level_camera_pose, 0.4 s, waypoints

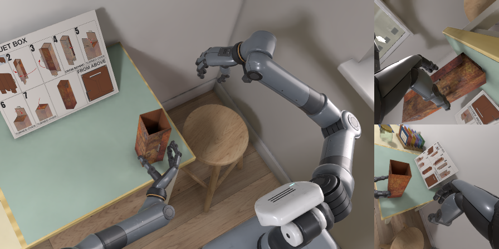R 231 1141 767, 1 100 0, -94 0 35, 40, tips 17 18 124, 26 75 124, 6 75 124, -15 76 121. L 83 1374 597, -42 -1 91, -91 -2 -42, 93, tips 17 9 123, 28 -98 126, 6 -103 124, -18 -103 122. Base. Camera 1482, 12 88 46, 99 -13 0
R558785442501600500406500535040t500500500i500500500m500500500r500500500 L521844399458499591409498458093t500500500i500500500m500500500r500500500 B500500500

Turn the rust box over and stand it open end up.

Rm500500501 L528836384458499591409498458093i500496499r500501500
